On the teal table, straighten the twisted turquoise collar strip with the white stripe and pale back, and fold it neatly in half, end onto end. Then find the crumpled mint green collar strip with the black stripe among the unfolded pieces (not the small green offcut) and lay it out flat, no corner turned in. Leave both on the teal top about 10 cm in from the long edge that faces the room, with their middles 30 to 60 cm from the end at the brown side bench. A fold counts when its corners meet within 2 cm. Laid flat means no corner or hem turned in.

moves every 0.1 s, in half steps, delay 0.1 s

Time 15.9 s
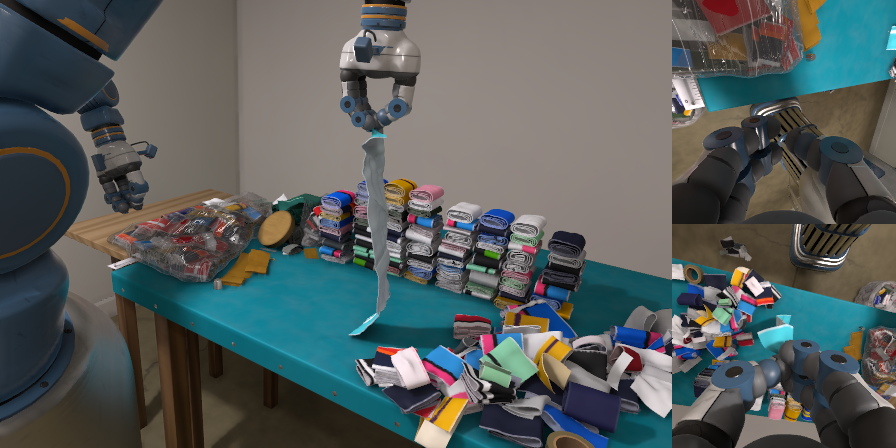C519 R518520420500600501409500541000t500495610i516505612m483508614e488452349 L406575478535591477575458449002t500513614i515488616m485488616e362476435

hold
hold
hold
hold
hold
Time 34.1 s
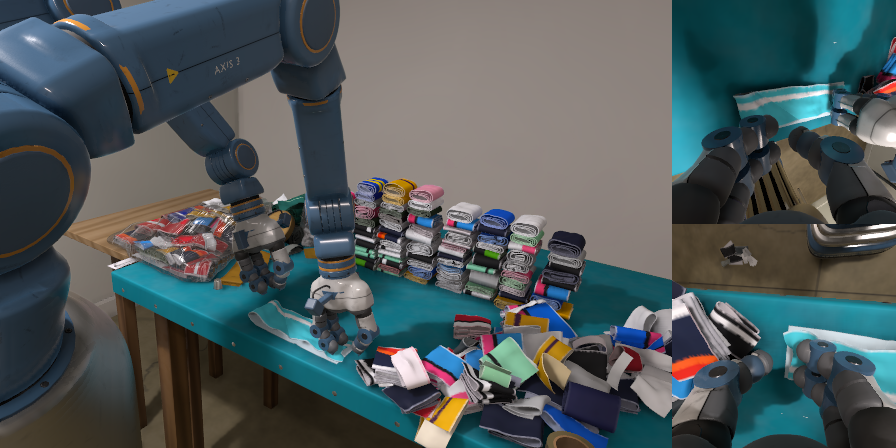C519 R513611419517598489418521554020t500478616i515521617m485520617e489491388 L479597444535591476575458450008t500516616i515486617m485486617e412492430

R501500498 L513508490
R502502496498500499500 L526518481
R502504495 L542530470e531532490
R502506495 L550538466e538540484
R502506495 L536540474e532540488
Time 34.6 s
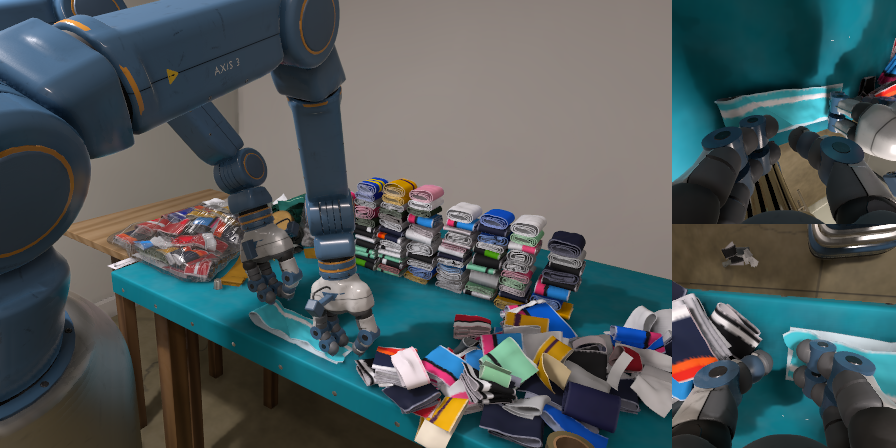C519 R514611419518598488419521554020t500478616i515521617m485520617e489492388 L485601440535591476575458450008t500516616i515486617m485486617e417497429

R502508495 L514538489e515532496
L494530504e499524506
L482522512e488514512
Rm500502501 L477510518e483504514
L471504520e477498516
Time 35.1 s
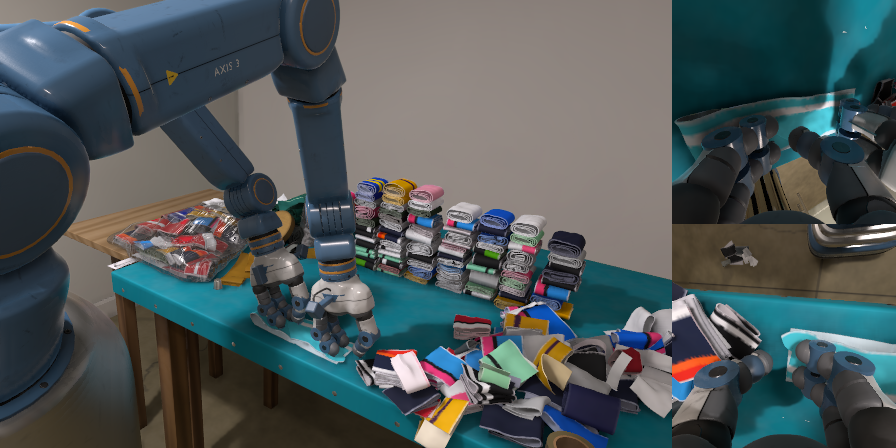C519 R514612418517598488418521554019t500478616i515520617m485519617e489492388 L487611438535591477575458450008t500516616i515486617m485486617e420505428

L469500521
Ri501501502m500503502 L471500522
Ri501502502 L475504517
L479506513
Rm500503502 L484506511
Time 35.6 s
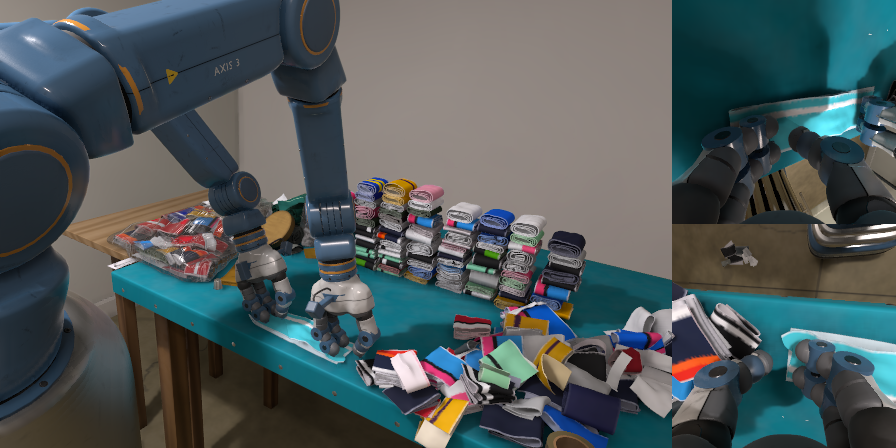C519 R514612419517598489418521554019t500478616i515520617m485520617e489492388 L480611443535591476575458450007t500516616i515486617m485486617e415505433

L490506509i500499501m500499501
Rm500504502 Li500497502
Ri501503501 L497504501m500497502
Li500495502m500496502
Li500495503
R502506496t500498500i501505501m500507502 L499502502i500494503m500495503
R502498496t500492500i501512501m500514501 L499494502m500494503
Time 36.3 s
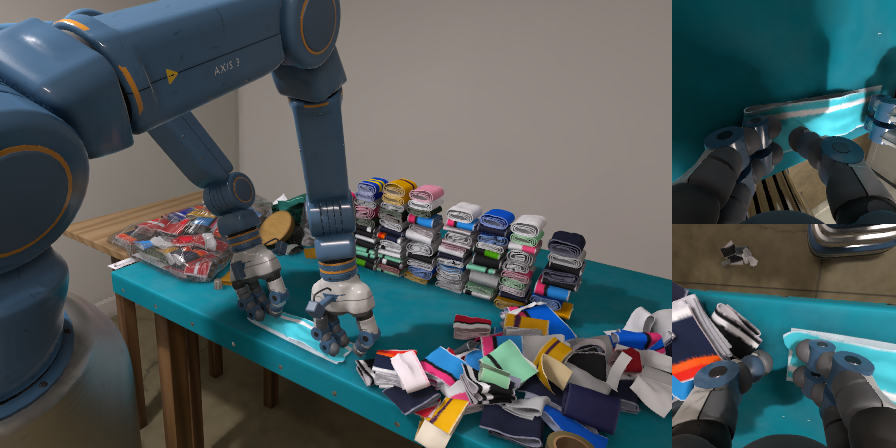C519 R514612418517598489418521554020t500478616i515520617m485520617e489492388 L477612445535591476575458450005t500516616i515488616m485488616e413505434

R502486496t500487500i501519500m500521500 L497482501i500493503
R502468496t500485500i500523499m500525499 L497466501m500495502
R509454495502502501500i500512499m500515499 L497454503502498501500i500499500m500499500
R534444487506508507500i499503500m500503500 L479452517504486500500i500502499m500502499
R561438477510514513500m500497500 L461456533507474499500
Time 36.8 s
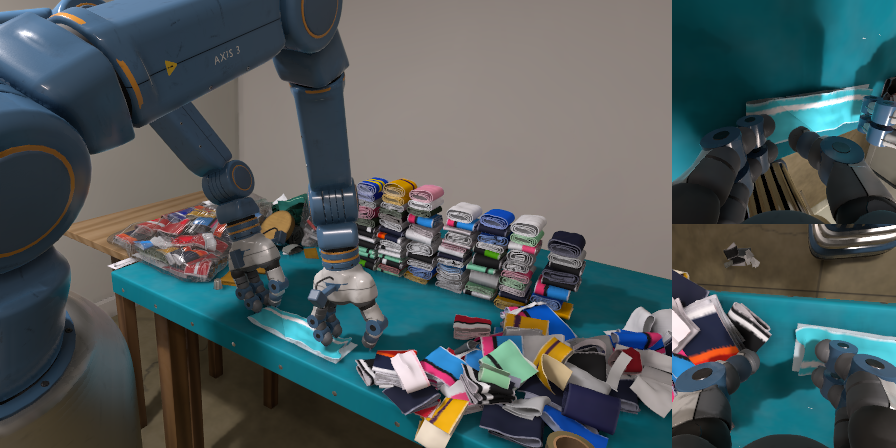C519 R515605418517598489419521555054t500464616i516540617m485541617e489487385 L477605445535591477576458450011t500516616i515483619m485483619e412499433

R575436470512518516500m500495500 L448462547508466497500i500502499
R582438469514518517500 L441468553510462498500
R588454469517518512500m500498500 L439468554510460498500
R594476470521518503500 L439468554509462500500
R598496472522518495500 L441470555509462500500
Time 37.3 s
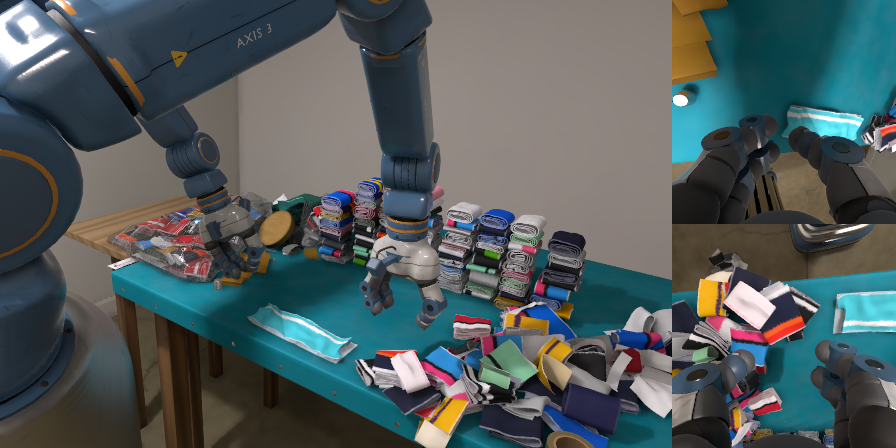C519 R536589410503600499427503568055t500461616i515538618m485538617e506480364 L463595458541591497588460473008t500516616i515485618m485485618e400484433

R599508474523516488500 L441470555510460498500
R600516472524516485500 L439468554510462498500
R596514475524516485500 L440470552509464500500
R580510479518512488500 L453476542509470500500
R557508486513508490500 L469482530507478499500
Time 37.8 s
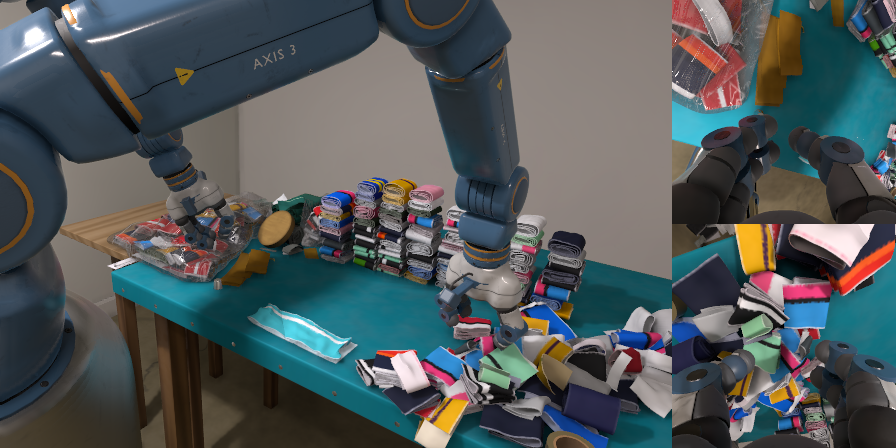C519 R563591403515597520439493579054t500461616i515538618m485538617e516485351 L446587473539590520591459503008t500516616i515485618m485485618e391475431

R527506493 L482490516503488499500
R507500499503502499500
hold
hold
hold
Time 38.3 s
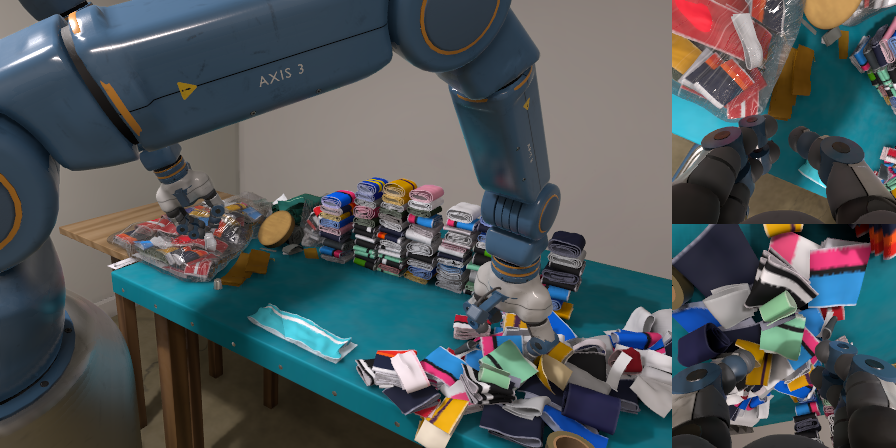C519 R571592401519595525442490581054t500461616i515538618m485538617e519489348 L441584477537589527590459512008t500516616i515485618m485485618e390473431

hold
R500512504501500498500
R502524510
R504536515
R506542516
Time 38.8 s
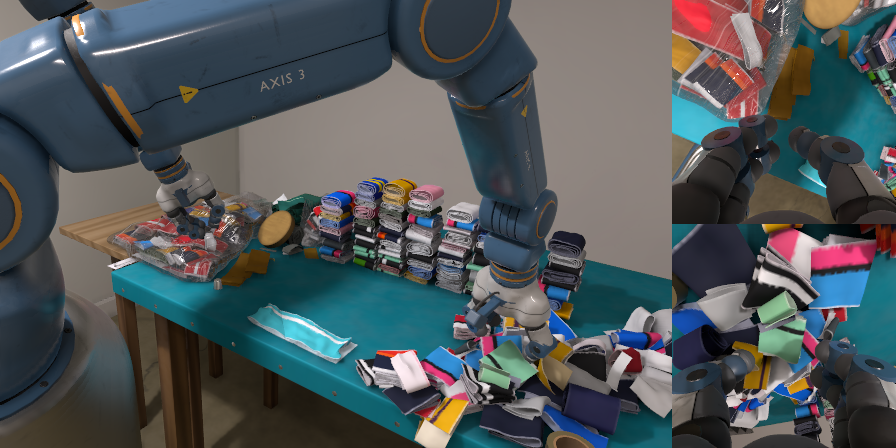C519 R571595402520595525442491581054t500461616i515538618m485538617e520491349 L441584477537589527590459512008t500516616i515485618m485485618e390473430

R505540513
R507532510
R506524507
R503516503
R500508500
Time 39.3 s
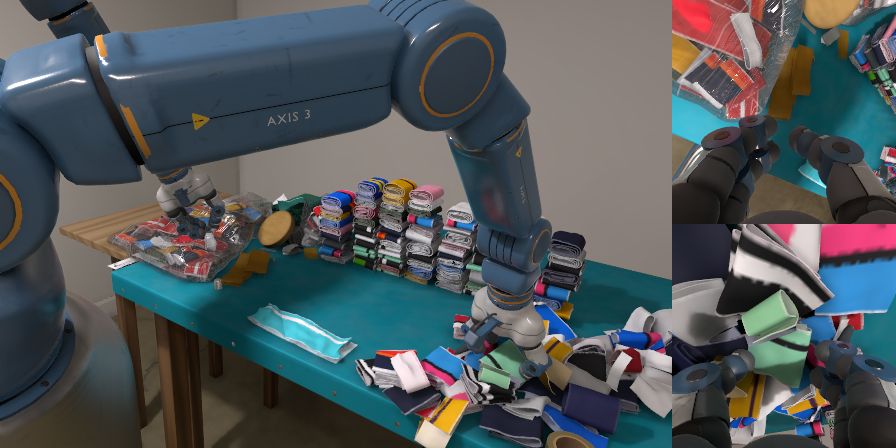C519 R573605405520595525442491581054t500461616i515538618m485538617e521501353 L441584477537589527590459512008t500516616i515485618m485485618e390473430

hold
R500500500
hold
Rt500503500i500496500m500497500
Rt500509500i500491500m500491500
Rt500512500i500487500m500488500
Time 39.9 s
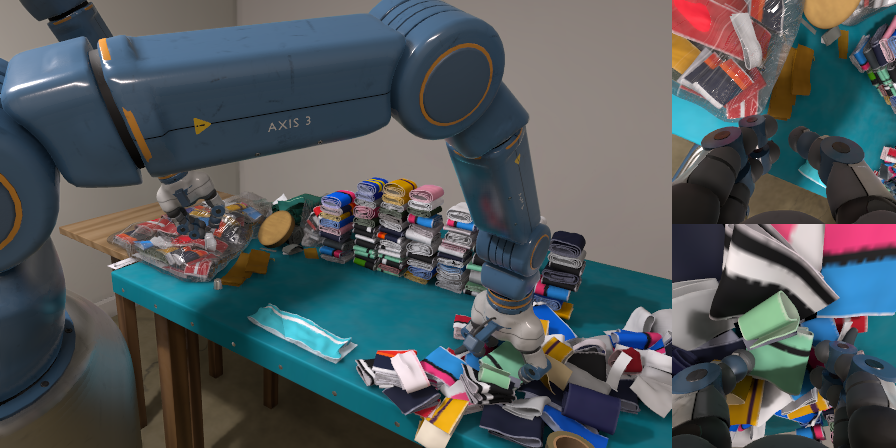C519 R573606406520595525442491581054t500461616i515537618m485537617e521502353 L441584477537589527590459512008t500516616i515485618m485485618e390473430

Ri500491500
Rt500507498i500494498m500495499
Rt500513494i500488495m500489496
Rt500517491i500484493m500485494
Rt500513493i500488495m500488495
